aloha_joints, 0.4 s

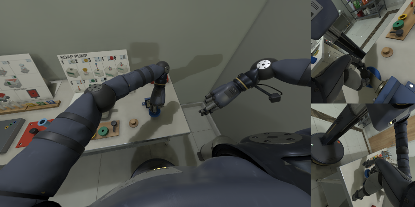R joints 26 112 -45 125 144 -58 -124, 311 -340 1004, 32 14 -94, -41 91 0, 96, tips 15 -8 124, 24 102 125, 6 102 126, -10 40 66, -22 39 60. L joints 78 -19 -95 43 104 -112 -143, 438 -104 903, -1 0 -100, 88 -48 -1, 24, tips 16 -26 124, 24 -66 125, 6 -65 125, -10 -43 56, -22 -41 51. Torso joints 715. Base. Head -16 55. Camera 119 -20 1415, 55 -16 -82, -27 -96 0
[1.355, -0.338, -1.654, 0.744, 1.821, -1.948, -2.499, 0.25, 0.016, -0.026, 0.124, 0.024, -0.066, 0.125, 0.006, -0.065, 0.125, -0.010, -0.043, 0.056, -0.022, -0.041, 0.051, 0.462, 1.956, -0.790, 2.186, 2.509, -1.011, -2.156, 1.00, 0.015, -0.008, 0.124, 0.024, 0.102, 0.125, 0.006, 0.102, 0.126, -0.010, 0.040, 0.066, -0.022, 0.039, 0.060, 0.715, 0.000, 0.000, 0.000, -0.276, 0.961]

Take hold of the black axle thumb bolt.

[1.355, -0.296, -1.649, 0.768, 1.885, -1.884, -2.350, 0.33, 0.015, -0.022, 0.124, 0.025, -0.070, 0.125, 0.006, -0.070, 0.125, -0.010, -0.043, 0.056, -0.021, -0.041, 0.052, 0.461, 1.954, -0.788, 2.186, 2.507, -1.010, -2.154, 0.99, 0.015, -0.009, 0.124, 0.024, 0.101, 0.125, 0.006, 0.102, 0.126, -0.010, 0.040, 0.066, -0.021, 0.039, 0.060, 0.715, 0.000, 0.000, 0.000, -0.276, 0.960]
